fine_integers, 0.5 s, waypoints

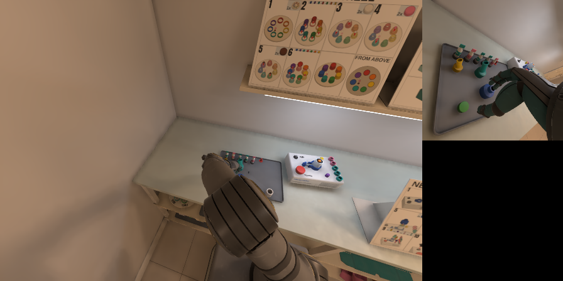R 388 202 86, 1 0 -100, 75 -66 1, 50, tips 13 8 104, 20 70 106, 5 70 105. Base. Head 17 49. Camera 14 183 734, 63 19 -75, 29 -96 0
38849,20236,8641,28599,12861,90,4975,1276,793,10439,2026,7032,10565,515,7024,10528,0,0,0,2988,8490

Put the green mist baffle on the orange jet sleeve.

37952,22435,4756,28450,13258,89,5008,1293,802,10442,2023,7053,10566,511,7040,10530,-4,17,0,2988,8490
